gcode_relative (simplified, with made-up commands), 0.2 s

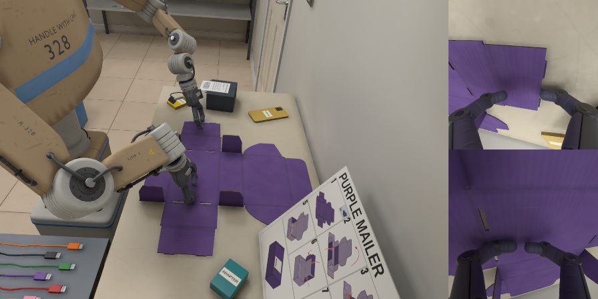R 393 -79 5, 32 23 -92, 0 97 24, 10, tips 0 -17 125, 0 9 124. L 389 228 10, 34 -21 -91, 0 97 -23, 50, tips 0 34 131, 0 -32 131. Base. Camera 450 -689 702, 2 75 -66, 100 2 6

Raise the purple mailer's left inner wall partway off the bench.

T1 G91 G1 X0.0 Y0.0 Z0.0 A0.0 B0.0 C0.0 S23.1
T1 M100 (thumb) 0.0 -9.8 6.7
T1 M100 (index) 0.0 18.5 10.4
T2 G91 G1 X0.1 Y-6.5 Z-1.9
